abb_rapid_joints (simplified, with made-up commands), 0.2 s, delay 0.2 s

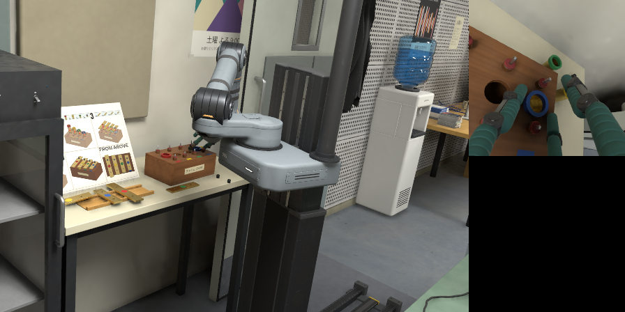R joints 13 118 58 109 123 51 -93, -39 -534 119, -7 -80 -59, -5 -59 80, 58. Torso joints 794. Base. Camera 944 1162 690, -54 -79 -30, -84 53 12
MoveAbsJ [13.1,118.3,57.8,109.3,123.2,50.8,-92.5], v10, fine, tool0;
g_MoveTo 58.0;
Set_torso [793.8];
Set_base [0.0,0.0,0.0];

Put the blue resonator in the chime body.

MoveAbsJ [13.2,120.6,54.5,113.4,119.8,51.8,-92.8], v150, fine, tool0;
g_MoveTo 70.1;
Set_base [0.0,0.1,0.0];
